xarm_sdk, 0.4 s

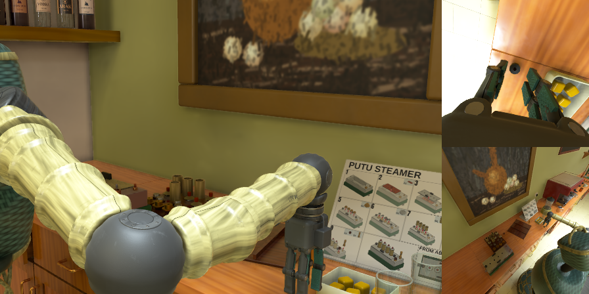R 470 -654 73, 0 1 -100, 100 2 0, 41. Base. Camera -324 -1175 536, 71 68 -19, 69 -72 1
arm.set_servo_cartesian([470.2, -654.1, 72.8, -179.7, -0.8, 91.3])
arm.set_gripper_position(309)
base.move(0.0, 0.0, 0.0)

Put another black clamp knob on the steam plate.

arm.set_servo_cartesian([469.9, -654.6, 64.1, -179.8, -0.5, 91.2])
